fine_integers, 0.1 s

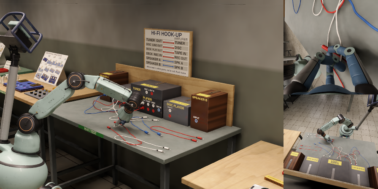R 419 -279 33, 9 70 -71, -9 -71 -70, 14, tips 0 28 100, 5 -3 140, -12 3 144. Base. Camera -935 -1950 745, 66 71 -24, 73 -68 0
41868,-27888,3323,-23603,1539,-654,1389,0,2751,9964,463,-272,13953,-1169,250,14352,0,0,0

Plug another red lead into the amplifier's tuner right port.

42092,-27811,4623,-23591,1746,-739,1046,0,2754,10026,-1030,-311,12957,41,24,13752,-2,-1,0
